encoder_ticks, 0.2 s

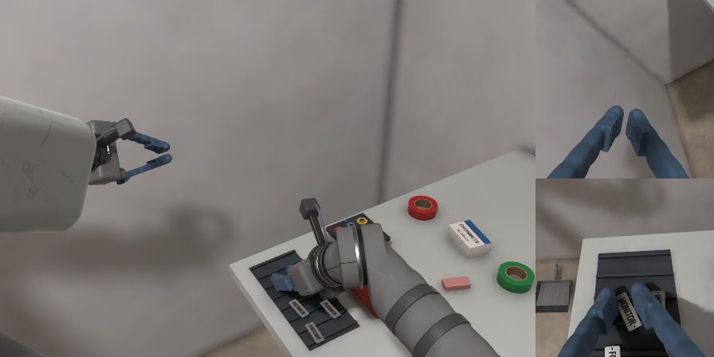R joints 54 20 -67 89 -136 62 -23, 594 90 21, 29 63 -72, 91 -42 0, 17. L joints 112 75 -129 117 31 -35 -152, 635 371 176, 87 -15 -48, -49 -45 -75, 5. Camera -6 -247 718, 70 43 -58, 49 -87 -5
2664,2281,1281,3065,501,2751,1787,17,3322,2897,577,3374,2399,1655,323,5

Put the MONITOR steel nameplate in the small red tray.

2639,2274,1282,3116,338,2783,1971,17,3322,2898,577,3375,2399,1654,323,7
